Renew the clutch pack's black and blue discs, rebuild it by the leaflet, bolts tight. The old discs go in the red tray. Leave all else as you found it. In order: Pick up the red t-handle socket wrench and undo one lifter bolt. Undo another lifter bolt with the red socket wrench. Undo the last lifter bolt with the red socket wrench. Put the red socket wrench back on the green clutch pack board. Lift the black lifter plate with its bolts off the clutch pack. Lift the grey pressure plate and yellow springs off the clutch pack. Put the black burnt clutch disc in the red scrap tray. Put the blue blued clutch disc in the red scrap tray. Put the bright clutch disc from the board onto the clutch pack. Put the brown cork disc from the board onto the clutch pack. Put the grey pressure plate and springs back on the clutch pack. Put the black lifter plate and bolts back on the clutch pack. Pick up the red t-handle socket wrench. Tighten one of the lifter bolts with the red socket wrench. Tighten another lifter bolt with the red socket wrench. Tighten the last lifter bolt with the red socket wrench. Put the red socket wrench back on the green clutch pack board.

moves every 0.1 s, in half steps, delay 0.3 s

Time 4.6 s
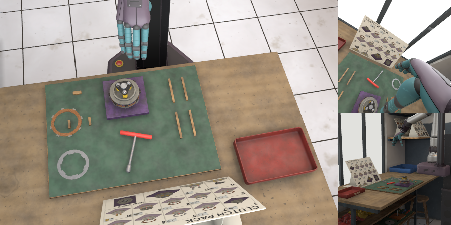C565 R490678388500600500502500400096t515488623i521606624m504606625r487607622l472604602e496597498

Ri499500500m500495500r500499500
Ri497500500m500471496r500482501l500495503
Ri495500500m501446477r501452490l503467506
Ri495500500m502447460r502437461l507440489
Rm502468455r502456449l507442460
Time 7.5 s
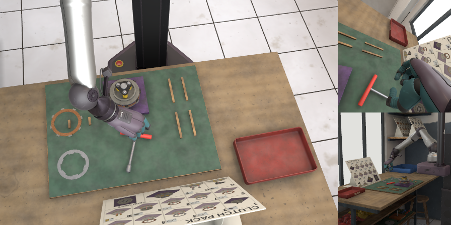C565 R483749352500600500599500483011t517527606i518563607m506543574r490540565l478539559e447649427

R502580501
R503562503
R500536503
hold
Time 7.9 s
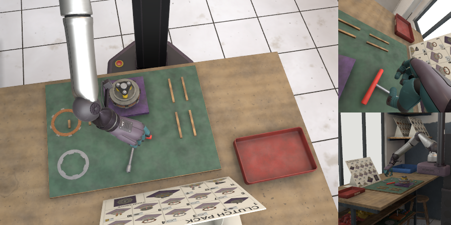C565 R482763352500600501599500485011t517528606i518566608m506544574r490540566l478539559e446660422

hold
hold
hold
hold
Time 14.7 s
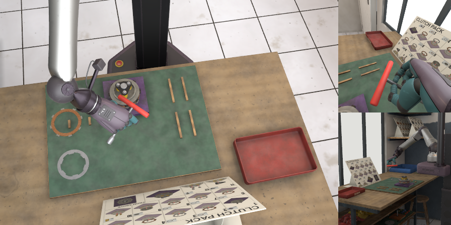C565 R480736359532589533576496436000t518534606i519553608m507545563r490543556l478542550e443646431

R474470562527558449500e440490580
R476476566522558448500
R476484569517558446500
R475490573514560446500
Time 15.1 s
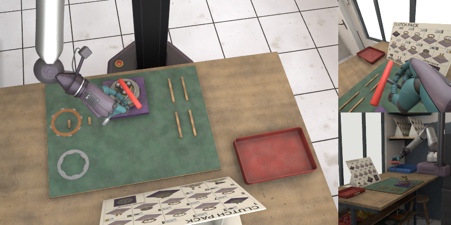C565 R477729368564570532549495413000t518534606i519553608m507545563r490543556l478542550e435642442

R475496576509560445500
R478500579505560444500
R481504578502560444500
R481506578499558445500
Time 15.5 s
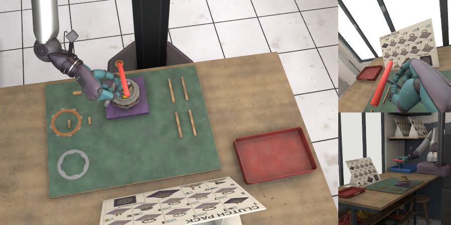C565 R474725378589544512516494401000t517534606i519553608m507545563r490543556l478542550e424643457

R484508572500554448500
R489512563499548455500
R494518545500532469500e477572574
R498526527501518483500e488550537
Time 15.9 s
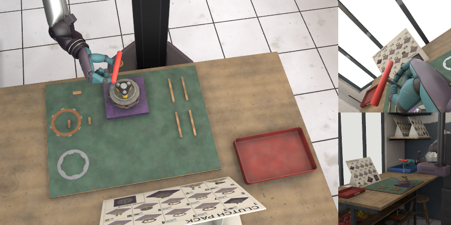C565 R470725390597510477477497403000t517534606i519553608m507545563r490543556l478542550e410657484

R501520511e495528509
R502512504e498512499
R502504501
hold
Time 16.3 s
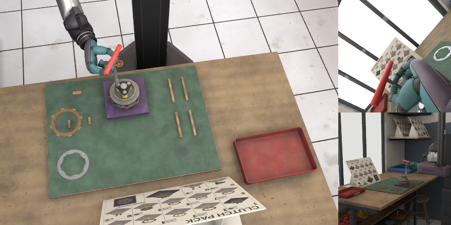C565 R469727396593497463463501407000t517535606i519553608m507545563r490543556l478542550e407666493

hold
hold
R503504500502500501500
R503508497504500501500
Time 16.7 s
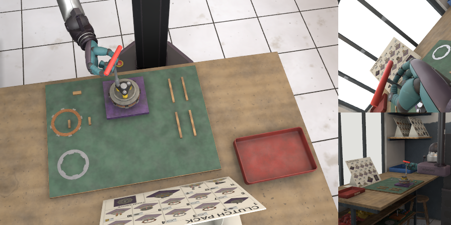C565 R469729396593497463463502407000t517535606i519553608m507545563r490543556l478542550e406668493

R503512497
R504512498
hold
hold
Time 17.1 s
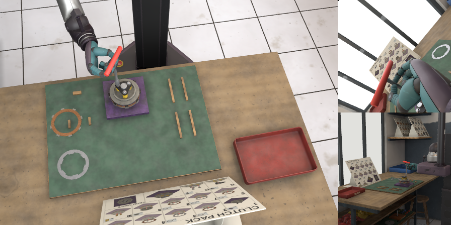C565 R469729395593498463463503407000t517535606i519553608m507545563r490543556l478542550e406668493

R502500501
hold
hold
R502502501
R502506501t500502499i501495497
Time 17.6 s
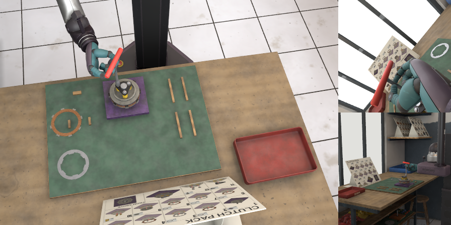C565 R469731395593498463463504407000t517535606i519553608m507545563r490543556l478542550e406669492

R502506501t500501499i500498499
R502504501t500499500i500501500
Rt500496501i499503500
Rt500494501i499505499
Rt499487499i498517499m500499505r500500503l500498504
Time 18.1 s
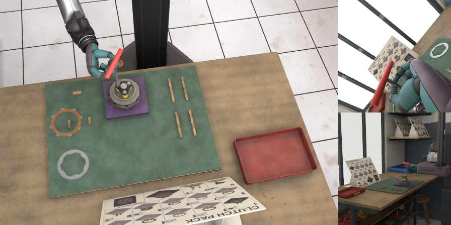C565 R469732395593498463463504407000t517534606i519554608m507545563r490543556l478542550e406669492

Rt499491499i498514499m500498507r500499504l500499503
Rt500497500i499509500m500498508r500498507l501498506
Rm500500506r500499504l501499503
Rm500501504r500500504l500500502
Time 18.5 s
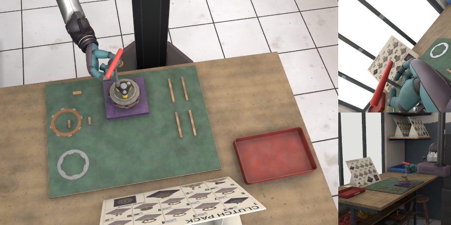C565 R469732395593498463463504407015t517525606i517565608m507544565r490542557l478541552e406670492

R497498503t500501500r500500502l500500502
R474500512r500500502
R447496523502498504500t499494500i499506500m500500501r500500502
R430476527505490519500t498487507i498516511r500500502l500500502
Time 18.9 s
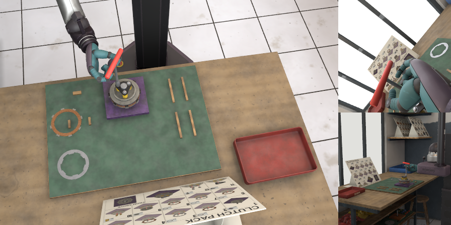C565 R469732395593498463463504407017t517524607i517570608m507543573r490541563l478540556e406670492

R431452526511480540500t499483514i499515516
R449426517517472561500t499487515r500499501l501500501
R472414508521470575500i500505506
R495410503524478583500t500498503
